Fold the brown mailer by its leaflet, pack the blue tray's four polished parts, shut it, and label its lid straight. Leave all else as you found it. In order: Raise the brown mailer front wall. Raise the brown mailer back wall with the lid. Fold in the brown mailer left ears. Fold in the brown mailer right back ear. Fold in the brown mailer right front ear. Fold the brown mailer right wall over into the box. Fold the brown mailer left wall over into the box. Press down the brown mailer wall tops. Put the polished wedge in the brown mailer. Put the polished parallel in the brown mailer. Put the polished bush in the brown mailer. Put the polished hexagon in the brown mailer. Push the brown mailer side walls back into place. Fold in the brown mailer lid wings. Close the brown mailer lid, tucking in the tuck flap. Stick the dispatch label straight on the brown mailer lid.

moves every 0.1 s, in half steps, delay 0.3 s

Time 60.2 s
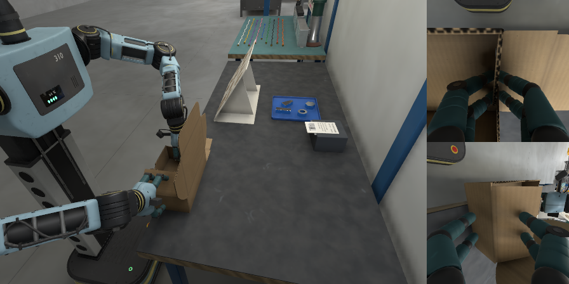C538 R451640366516567572515426565063t519460631i519539631m481545631r481460631e377579295 L465655422509600498521500598000t518503630i519490630m481494630r481507630e444580495

R504526511448502509500t500500501i500501500m500495500r500504500 L501498502
R501524506457502506500t500499500i500501500m500495500r500499500
R499524503466502505500m500495500
R497522499475500505500t500506499i500491499m500492499r500509499
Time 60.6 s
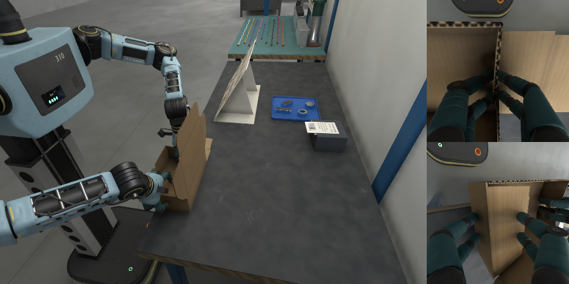C538 R452645370510585551519448583055t519464631i519535631m481539631r481464631e386579298 L465655422503600500521500598000t518503630i519489631m481494630r481507630e445580494

R498520497480500505500t500507499i500490499m500492499r500511499
R497520495481500504500i500490499
R497518495483500503500t500504500i500492499m500493500r500507499
R497516495486500503500t500503500
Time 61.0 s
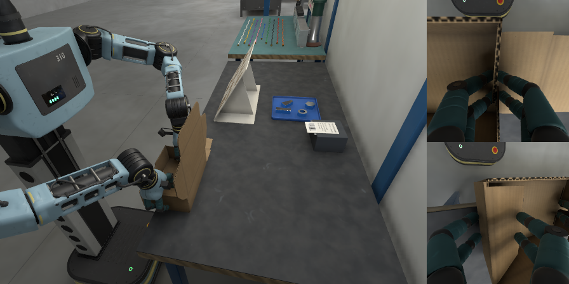C538 R452649370508593536520463591052t519466631i519534631m481534631r481467631e392578301 L465655422502600500521500598000t518503630i519489631m481494630r481507630e445580493

R497514495488500502500m500496500
R496512493490500503500
R496512493490500503500t500506499i500492499m500493499r500507499
R496510493492500502500t500506499i500491499m500491499r500508499
